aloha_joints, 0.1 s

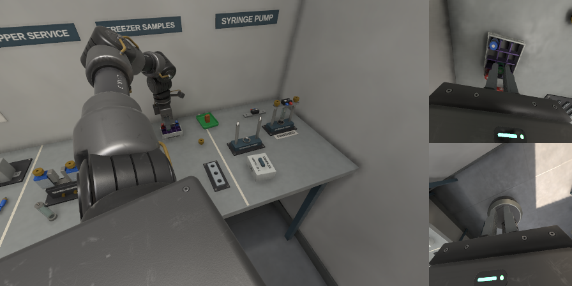R joints 128 33 -119 114 -71 25 9, 484 -247 233, 0 0 -100, -36 -93 0, 16. L joints -19 102 -22 65 -56 27 64, 268 804 51, 0 0 -100, -17 -99 0, 13. Torso joints 691. Base. Head 60 42. Camera 92 72 593, 37 64 -67, 87 -50 0
[-0.328, 1.782, -0.384, 1.138, -0.972, 0.469, 1.109, 0.11, 2.226, 0.567, -2.081, 1.984, -1.232, 0.441, 0.153, 0.14, 0.691, 0.000, 0.000, 0.000, 1.046, 0.734]

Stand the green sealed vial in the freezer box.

[-0.315, 1.781, -0.394, 1.144, -0.973, 0.465, 1.110, 0.27, 2.226, 0.567, -2.081, 1.984, -1.232, 0.442, 0.153, 0.14, 0.691, 0.000, 0.000, 0.000, 1.045, 0.734]
